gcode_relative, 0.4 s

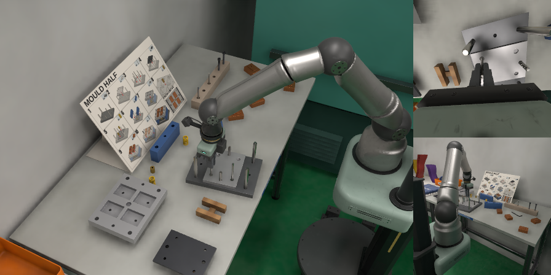R 526 307 949, 0 0 -100, 0 -100 0, 5. Base. Camera 158 1128 1991, 30 -63 -72, -91 -42 0

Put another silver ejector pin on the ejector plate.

G91 G1 X0.0 Y0.0 Z0.0 A0.0 B0.0 C0.0 S19.8
